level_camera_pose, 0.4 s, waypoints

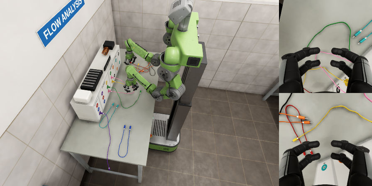R -98 1139 1323, -1 100 0, -63 -1 -78, 26, tips 18 -21 130, 18 21 131, -18 21 131, -18 -21 130. L -75 1147 964, -1 100 0, -94 -1 -33, 26, tips 18 21 130, 18 -21 131, -18 -21 131, -18 21 130. Base. Camera 1284, 0 78 63, 100 0 0
R476785581499600500437499422026t500500500i500500500m500500500r500500500 L481787491499600500406499467026t500500500i500500500m500500500r500500500 B500500500

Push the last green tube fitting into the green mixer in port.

R480786593500600500429500430026 L499798506500600501400500507026t500500499
